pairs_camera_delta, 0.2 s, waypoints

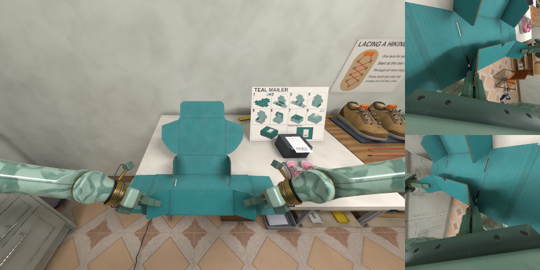R 153 224 482, -67 48 56, 69 14 71, 2. L -156 231 490, 67 48 56, 69 -15 -70, 3. Base. Head 0 38. Camera 1394, 0 -79 -62

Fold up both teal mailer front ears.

R: position x=-13 y=-5 z=+7 rotation rx=-13.4 ry=+14.9 rz=-5.8 grip=-2 | L: position x=+13 y=-6 z=+6 rotation rx=-13.8 ry=-15.1 rz=+5.1 grip=-3 | base forward=+0 left=+0 turn_left=+0.0 | head pan=+0.7 tilt=+0.9
